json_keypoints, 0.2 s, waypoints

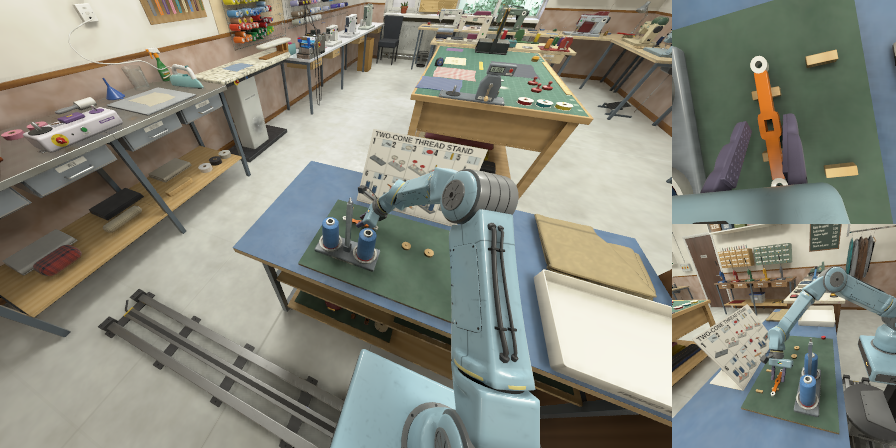R 615 358 42, 0 60 -80, 100 1 0, 36. Base. Head 23 48. Camera 13 216 676, 62 26 -74, 39 -92 0
{"arm": {"points": [614.6, 285.9, 137.7, 586.7, 358.1, 41.8, 642.7, 358.4, 42.1]}, "base": [0.0, 0.0, 0.000], "head": [0.404, 0.833]}

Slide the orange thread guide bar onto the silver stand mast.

{"arm": {"points": [610.0, 287.0, 129.6, 581.9, 359.3, 33.8, 637.8, 359.7, 34.0]}, "base": [-0.1, 0.1, 0.000]}
